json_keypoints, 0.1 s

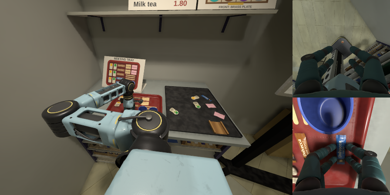R 228 -549 820, 0 0 -100, -2 100 0, 22, tips 19 -19 131, 19 19 131, -19 19 131, -19 -19 131. L 265 289 1070, 0 0 -100, 71 -70 0, 40, tips 19 28 131, 19 -28 131, -19 -28 131, -19 28 131. Base. Head -83 37. Camera 63 -86 1315, 10 -79 -60, -99 -12 0
{"right": {"points": [228.0, -549.0, 939.7, 228.8, -569.9, 819.7, 227.9, -528.0, 819.7], "thumb": [18.8, -19.4, 130.9], "index": [18.6, 18.6, 130.7], "middle": [-18.6, 18.9, 131.0], "ring": [-18.6, -19.0, 131.2]}, "left": {"points": [265.0, 288.2, 1189.9, 286.6, 267.9, 1069.8, 243.9, 309.6, 1070.0], "thumb": [18.6, 27.8, 131.3], "index": [18.6, -28.0, 130.9], "middle": [-18.6, -28.0, 130.9], "ring": [-18.6, 28.0, 130.9]}, "base": [0.0, 0.0, 0.000], "head": [-1.450, 0.643]}

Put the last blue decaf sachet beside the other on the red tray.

{"right": {"points": [227.8, -549.1, 946.5, 228.6, -570.6, 826.5, 227.6, -527.6, 826.5], "thumb": [18.8, -20.5, 130.9], "index": [18.6, 20.3, 130.8], "middle": [-18.6, 20.4, 131.0], "ring": [-18.6, -20.7, 131.2]}, "left": {"points": [264.9, 288.1, 1189.9, 286.6, 267.8, 1069.9, 243.9, 309.7, 1070.0], "thumb": [18.6, 28.0, 131.3], "index": [18.6, -28.3, 131.5], "middle": [-18.6, -28.2, 131.5], "ring": [-18.6, 28.2, 131.5]}, "base": [0.1, 0.1, 0.000]}
